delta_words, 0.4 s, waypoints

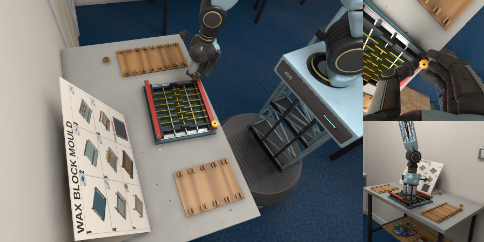R 149 734 665, 0 100 0, 59 0 81, 21, tips 0 -22 176, 30 17 177, 0 22 179, -30 17 177. Camera 1610, 10 86 51, 99 -11 0

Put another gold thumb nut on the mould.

R right 1 down 1 near 1 tipaway 0 close 2t500499500i500499500m500499500r500500500
